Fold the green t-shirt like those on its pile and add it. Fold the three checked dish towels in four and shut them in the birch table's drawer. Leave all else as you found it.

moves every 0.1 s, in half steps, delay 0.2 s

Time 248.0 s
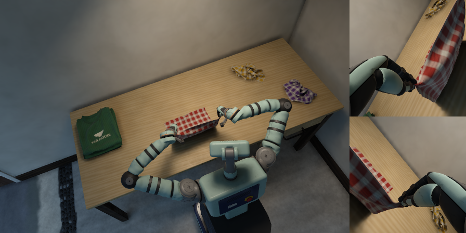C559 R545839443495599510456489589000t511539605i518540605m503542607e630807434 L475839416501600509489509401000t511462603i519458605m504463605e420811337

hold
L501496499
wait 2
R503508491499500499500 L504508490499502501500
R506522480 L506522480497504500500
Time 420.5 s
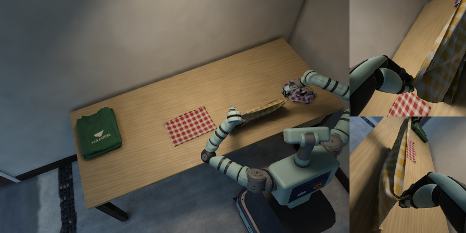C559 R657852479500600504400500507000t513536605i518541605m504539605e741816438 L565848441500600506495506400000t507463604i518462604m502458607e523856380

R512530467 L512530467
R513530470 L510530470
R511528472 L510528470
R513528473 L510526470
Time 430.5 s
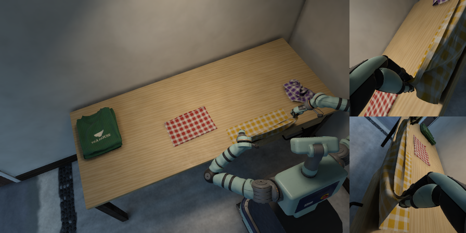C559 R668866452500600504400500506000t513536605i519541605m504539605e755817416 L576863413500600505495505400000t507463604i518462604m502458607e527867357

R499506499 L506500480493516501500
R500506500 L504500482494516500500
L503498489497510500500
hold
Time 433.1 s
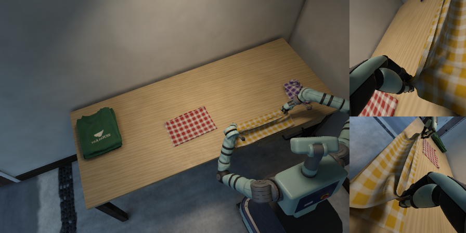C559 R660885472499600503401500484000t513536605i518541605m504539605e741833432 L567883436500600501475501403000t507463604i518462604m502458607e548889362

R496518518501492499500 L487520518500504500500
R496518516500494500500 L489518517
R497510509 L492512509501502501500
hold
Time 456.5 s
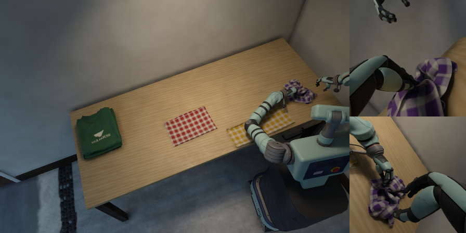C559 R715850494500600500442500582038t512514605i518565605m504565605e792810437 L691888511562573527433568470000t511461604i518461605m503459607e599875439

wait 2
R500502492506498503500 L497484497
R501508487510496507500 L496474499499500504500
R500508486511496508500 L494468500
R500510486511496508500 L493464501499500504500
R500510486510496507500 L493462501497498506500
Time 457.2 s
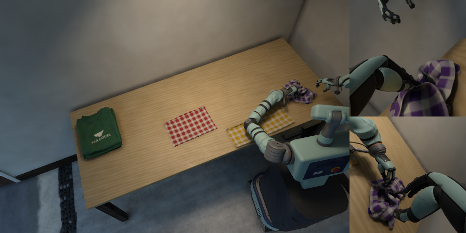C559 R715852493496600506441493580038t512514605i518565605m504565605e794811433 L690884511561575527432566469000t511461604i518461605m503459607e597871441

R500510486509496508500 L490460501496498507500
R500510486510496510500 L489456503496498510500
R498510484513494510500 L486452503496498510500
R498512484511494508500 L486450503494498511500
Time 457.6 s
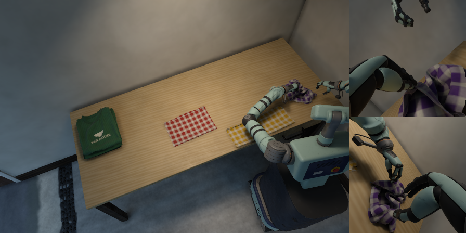C559 R715855490489598514439482578038t512514605i518565605m504565605e797811427 L688876512556579526429562467000t511461604i518461605m503459607e594861445

R498512484510494510500 L483448503494498511500
R497512486510494510500 L480446506494498511500
R497512486511494508500 L479442507494498511500
R497512486511494508500 L476438507494498511500e496438510
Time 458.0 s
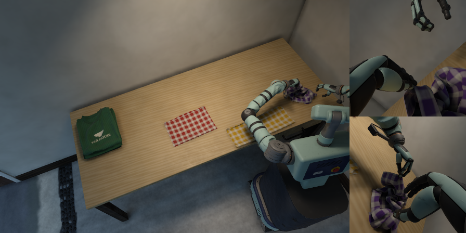C559 R715858488481596521437472573038t512514605i518565605m504565605e799811422 L685865514549584523424554463000t510461604i518461604m503458607e591850448

R496512484510494510500 L475436506494498511500
R497512486511494511500 L473434507494496511500
R496512484510494510500 L473436507494496511500
R496508487 L482458504
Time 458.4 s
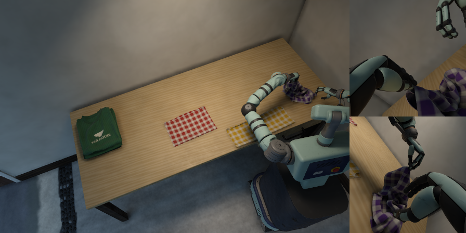C559 R714861485472591529437460566038t512514605i518565605m504565605e800810418 L678851516540590520420544459000t510461604i518461604m503458607e590836450

L494484500500500503500
hold
hold
L499496496
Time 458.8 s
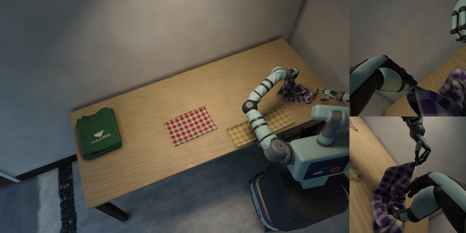C559 R714862484471591530437458565038t512514605i518565605m504565605e800810417 L677847517537591519419542458000t510460604i518461604m503458607e590832450

hold
hold
hold
hold
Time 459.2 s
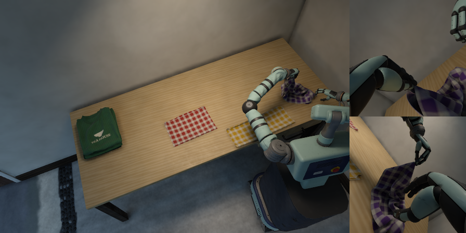C559 R714862484471591530437458565038t512514605i518565605m504565605e800810417 L677847517537591519419542458000t510460604i518461604m503458607e590832450

hold
hold
hold
hold
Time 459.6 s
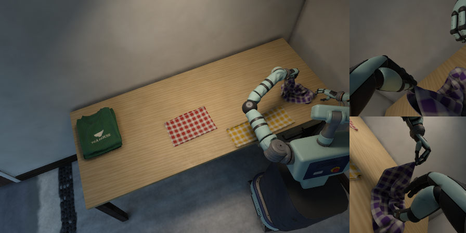C559 R714862484471591530437458565038t512514605i518565605m504565605e800810417 L677847517537591519419542458000t510460604i518461604m503458607e590832450

hold
hold
hold
R492492500 L489488500499488499500
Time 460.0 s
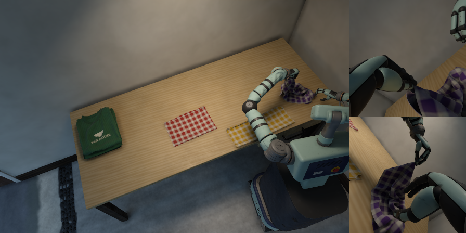C559 R714862484471591530437458565038t512514605i518565605m504565605e800810417 L677847517537591519419542458000t510460604i518461604m503458607e590832450

R486488500 L480478503497474497500
R484486502 L477474503496468499500
R484486502 L477474503496468499500
R484486502 L477476503496470499500
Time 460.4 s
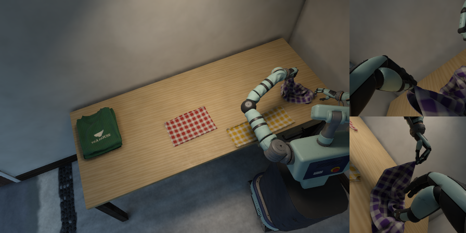C559 R712861485471591530437458565038t512514605i518565605m504565605e800811419 L674844518535591523427542445000t510461604i518461605m503458607e587827448

R484488502 L479478502496470499500
R483488503 L477476503496470499500
R483486503 L477476503496470499500
R483486503 L479478502494470500500
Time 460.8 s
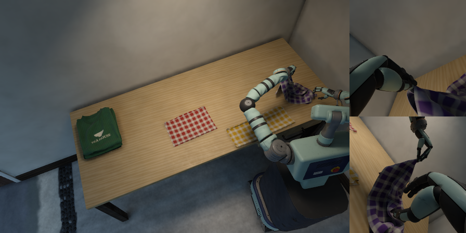C559 R708859486471591530437458565038t512514605i518565605m504565605e799812423 L669840519530591527442540429000t510460604i518461604m503458607e584819446

R483488503 L477478500494468500500
R483488503 L476478502496468499500
R483486503 L476480502497470497500e503474494
R483486503503500500500 L476480499497470494500
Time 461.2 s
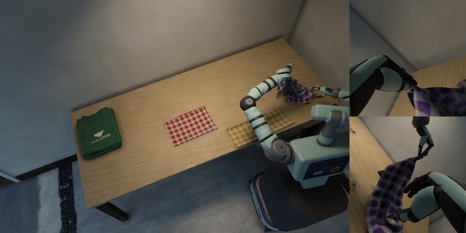C559 R705857487471591529437458565038t512514605i518565605m504565605e798813427 L664836521524592530461538416000t510460604i518461604m503458607e584813444

R483488503 L475480500497470492500
R483488503 L475478500497472492500
R483488503 L473480499497472492500
R482488504 L473480499497470492500
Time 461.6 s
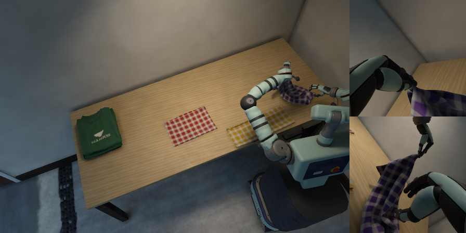C559 R701855488471591530437458565038t512514605i518565605m504565605e796814430 L659832521522592533483537409000t510460604i518461604m503458607e584808443

R482488504 L473480499497470492500
R482488504 L473482499497470492500
R483486506 L475482497497470492500
R483486506 L475484497497470492500
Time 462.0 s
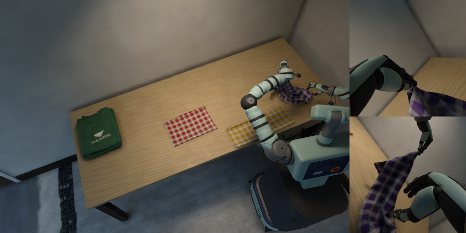C559 R698853490471591530437458565038t512514605i518565605m504565605e794815435 L653828522520591536506535407000t510460604i518462604m503458608e584804442

R482488504 L475484497497472492500
R480488503 L477486497497472492500
R480488503 L479488496499470490500
R482488504 L482488496501470490500
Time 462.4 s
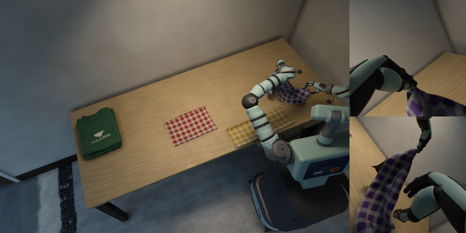C559 R694850492471591530437458565038t512514605i518565605m504565605e792815439 L648826522519591538528532410000t510460604i518462604m503458608e585801441

R482488504 L482490496504472490500
R480488503 L483492494507472490500
R479488504 L483492494507472490500
R479488504 L484492496506472489500e516488501
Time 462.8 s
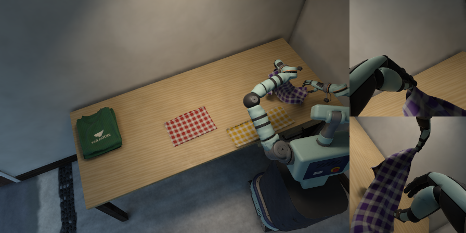C559 R690849493471591530437458565038t512514605i518565605m504565605e789815443 L644824522517588544550531419000t510460604i518462604m503457608e587799440

R479488504 L484492496506472489500e516484498
R480488503 L486492494506472489500e520488503
R477488503 L486494494506472489500
R477488503 L489494494507472490500
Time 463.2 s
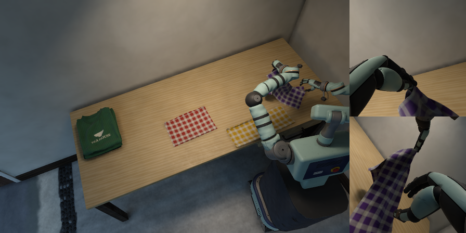C559 R686847494471591530437458565038t512514605i518565605m504565605e786816448 L641823522514585551568529433000t510460604i518462604m503457608e589795440

R479488504 L489496494506472491500
R487490502 L493496496503482494500
hold
L499498496
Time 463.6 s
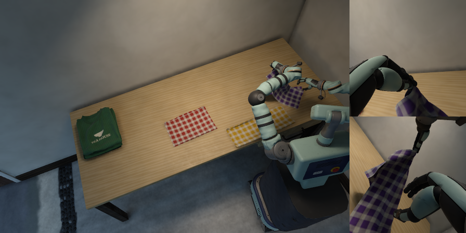C559 R682845496471591530437458565038t512514605i518565605m504565605e782816451 L639822521510582556581526448000t510459604i518462604m503457608e593793440

hold
hold
hold
hold
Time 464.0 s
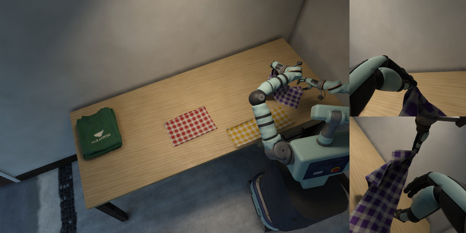C559 R682845496471591530437458565038t512514605i518565605m504565605e782816451 L639822521510582556581526448000t510459604i518462604m503457608e593793440

hold
hold
hold
hold
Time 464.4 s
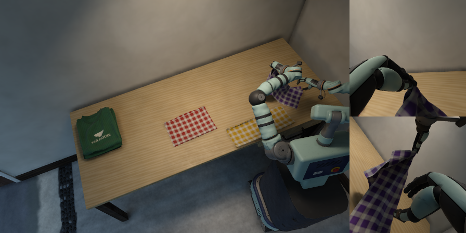C559 R682845496471591531437458565038t512514605i518565605m504565605e782816451 L639822521510582556581526448000t510460604i518462604m503457608e593793440

hold
hold
hold
hold
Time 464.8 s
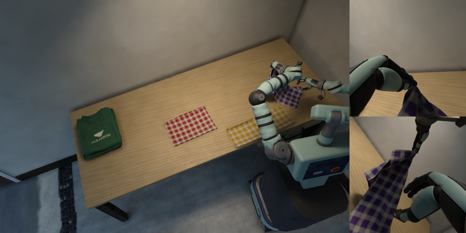C559 R682845496471591531437458565038t512514605i518565605m504565605e782816451 L639823521510582556581526448000t510460604i518462604m503457608e593793440

hold
hold
hold
hold
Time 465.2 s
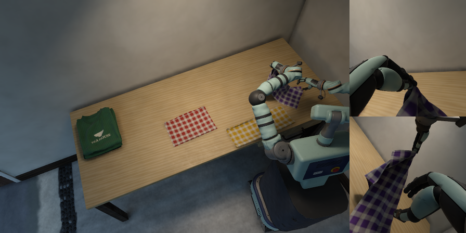C559 R682845496471591531437458565038t512514605i518565605m504565605e782816451 L639823521510582556581526448000t510460604i518462604m503457608e593793440

hold
hold
hold
hold
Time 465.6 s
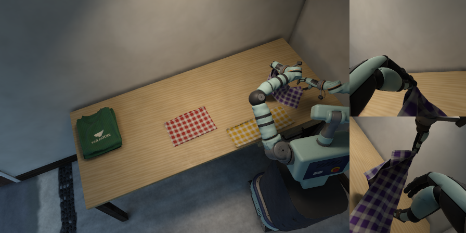C559 R682845496471591531437458565038t512514605i518565605m504565605e782816451 L639823521510582556581526448000t510460604i518462604m503457608e593793440

hold
hold
hold
hold
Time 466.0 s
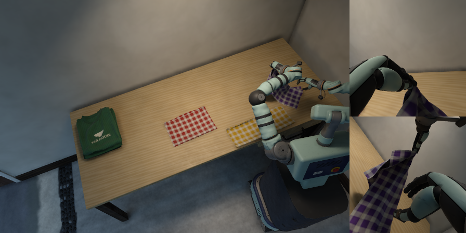C559 R682845496471591531437458565038t512514605i518565605m504565605e782816451 L639823521510582556581526448000t510460604i518462604m503457608e593793440

hold
hold
hold
hold
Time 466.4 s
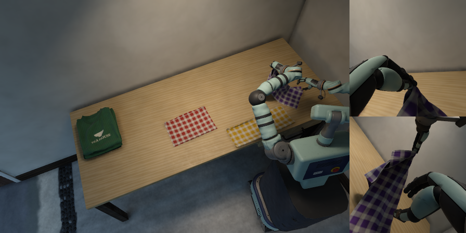C559 R682845496471591531437458565038t512514605i518565605m504565605e782816451 L639823521510582556581526448000t510460604i518462604m503457608e593793440

hold
hold
hold
hold
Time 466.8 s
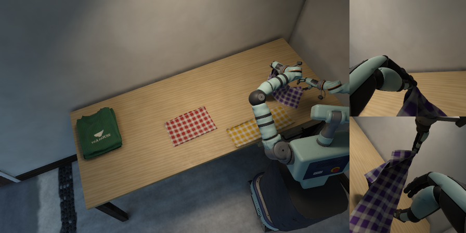C559 R682845496471591531437458565038t512514605i518565605m504565605e782816451 L639823521510582556581526448000t510460604i518462604m503457608e593793440

hold
hold
hold
hold
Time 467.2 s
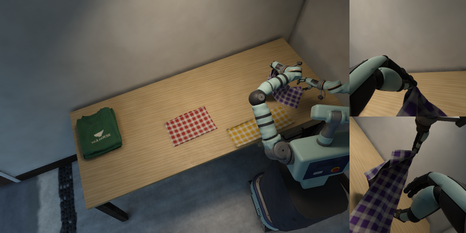C559 R682845496471591531437458565038t512514605i518565605m504565605e782816451 L639823521510582556581526448000t510460604i518462604m503457608e593793440

hold
R486494494508498489500t500502500m500499500e480490517
R473492490517496474500t500503500i500499500
R467490488521496470500t501508499i500496500m500498500
R469492489520496472500t500501500i499500500m499500500
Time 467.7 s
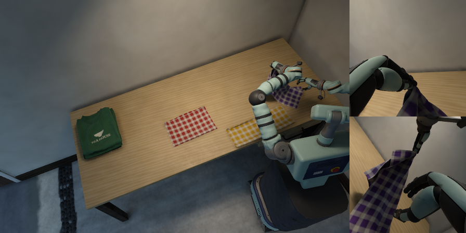C559 R680844495476591534434459562037t513515605i518565605m504564605e779813454 L639822521510582556581526448000t510460604i518462604m503457608e593793440

R472492489520496472500i500499500m500499500
R472492489520496472500t500497500
R472492489520496472500t500498500
R472492489520496472500
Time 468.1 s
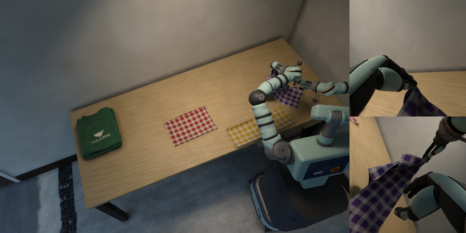C559 R675843494494588547423466554033t513518605i518563605m503563605e768810461 L639823521510582556581526448000t510460604i518462604m503457608e593793440

R473494487521496470500
R474494489521496470500
R474494492520496472500
R477496492520496472500
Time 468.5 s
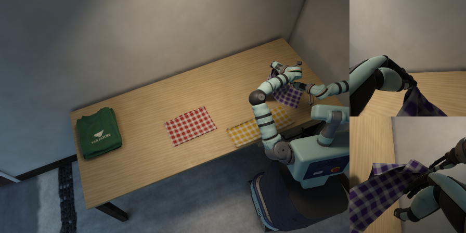C559 R669842493511579560415476547034t513516604i518563605m504563605e756805465 L639823521510582556581526448000t510460604i518462604m503457608e593793440

R477496492520496472500e445480507 L500496497
R477496492520496472500e446482506
R480498492520496472500e452488506
R482498493520494472500e451488502
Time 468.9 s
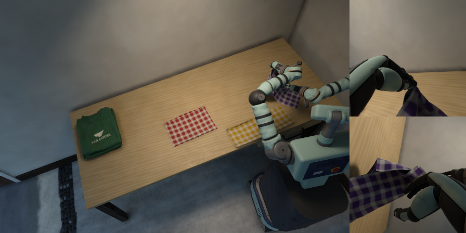C559 R665842492525565572410489542034t513516604i518563605m504563605e744801467 L639823521510582556581526448000t510460604i518462604m503457608e593793440

R483500494520494472500
R484500493517494472500
R486502494517494472500
R487500496518492470500
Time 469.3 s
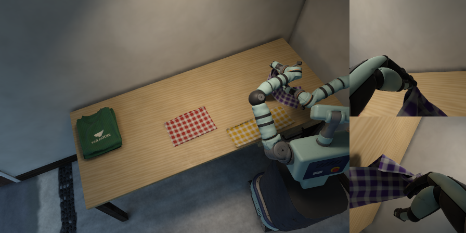C559 R661841491535547581407503538034t513516604i518563605m504563605e734798467 L638822521510582556581526448000t510460604i518462604m503457608e593793440

R487502496517492469500
R487500493515492470500
R489500494517492472500
R490502496517492472500
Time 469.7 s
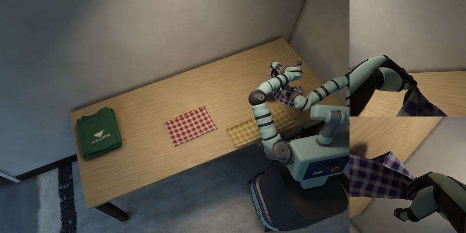C559 R658842491538527588408520534034t513516604i518563605m504563605e726797466 L638822521510582556581526448000t510460604i518462604m503457608e593793440

R490502496515492470500
R491500494515492470500
R491502494517492472500
R493502496518494470500
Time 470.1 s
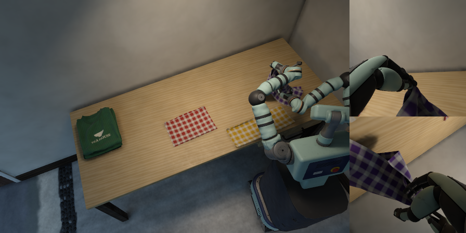C559 R656842491537508593412536532034t513516604i518563605m504563605e720796466 L638822521510582556581526448000t510460604i518462604m503457608e593793440

R493502499517494469500
R491502497515492470500
R493502496517492472500
R494502497517492472500
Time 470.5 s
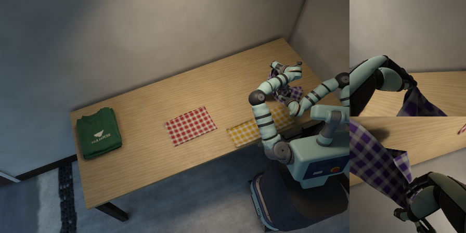C559 R653842491531488594421552533034t513516604i518563605m504563605e715797465 L638822521510582556581526448000t510460604i518462604m503457608e593793440

R494502497515492470500
R493500499517492469500
R494502500518492470500
R494502500517492472500
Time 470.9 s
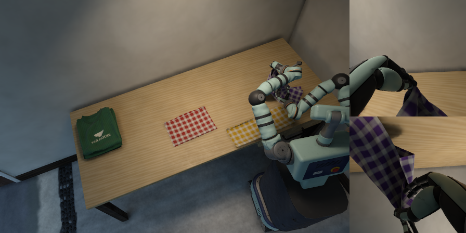C559 R651843491520470593432564536034t513516604i518563605m504563605e711797464 L638822521510582556581526448000t510460604i518462604m503457608e593793440

R494502500515494470500
R494502500515494470500e486496494
R493502501517492472500
R493500501517492472500
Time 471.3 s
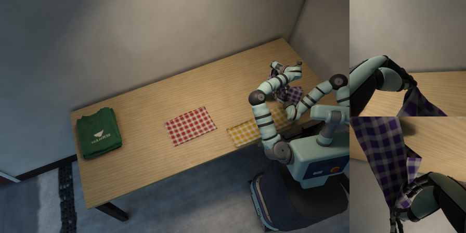C559 R649843491506455589446573541034t513516604i518563605m504563605e707797463 L638822521510582556581526448000t510460604i518462604m503457608e593793440

R494502503517492469500
R493502504517492469500
R493502504517492472500
R490502504517492472500
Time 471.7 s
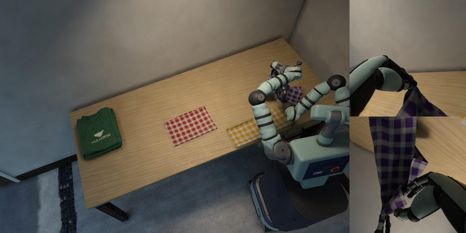C559 R647844492489444582461578548034t513516604i518563605m504563605e705797462 L638822521510582556581526448000t510460604i518462604m503457608e593793440

R489502506515494473500
R489502511513496479500
R480506528510498490500e480506494
R472508543507498499500e480518500
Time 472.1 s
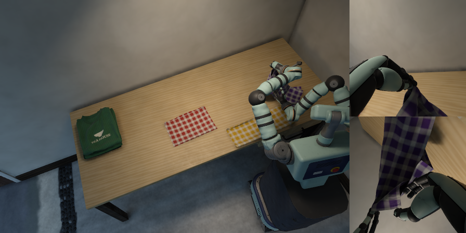C559 R644845494473438574474579556034t513516604i518563605m504563605e702796460 L638822521510582556581526448000t510460604i518462604m503457608e593793440

R480506531e489516503
R494500509501500501500e496506501
Re499504501
R503496497500500500500
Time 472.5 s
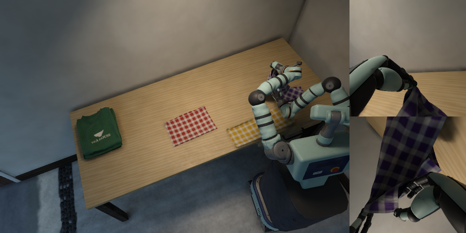C559 R639846501471436571476577559034t513516604i518563605m504563605e699799460 L638822521510582556581526448000t510460604i518462604m503457608e593793440

hold
hold
hold
hold
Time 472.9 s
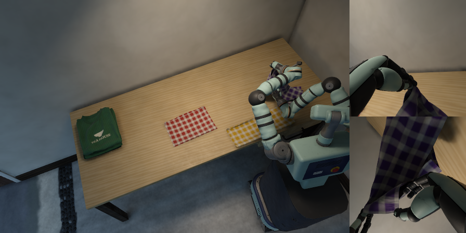C559 R640846500471436571476577560034t513516604i518563605m504563605e699799460 L638822521510582556581526448000t510460604i518462604m503457608e593793440

R503496497
hold
R504498499
hold
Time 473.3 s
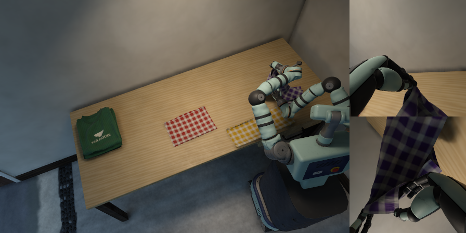C559 R640846500471436571476577559034t513516604i518563605m504563605e699799460 L638822521510582556581526448000t510460604i518462604m503457608e593793440

hold
hold
hold
R496496507
R492494517
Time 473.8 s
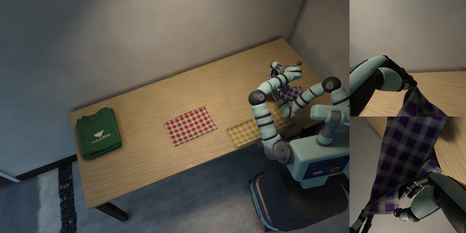C559 R640846501471436571476577559034t513516604i518563605m504563605e699799460 L638822521510582556581526448000t510460604i518462604m503457608e593793440

R492494520
R492492517
R493490516
R496484513
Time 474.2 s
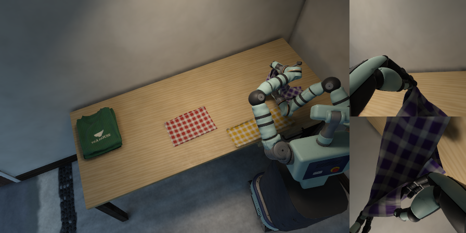C559 R638846505471436571476577560034t513516604i518563605m504563605e699799460 L638822521510582556581526448000t510460604i518462604m503457608e593793440

R497480509
R497476506
R500474503
R501474501
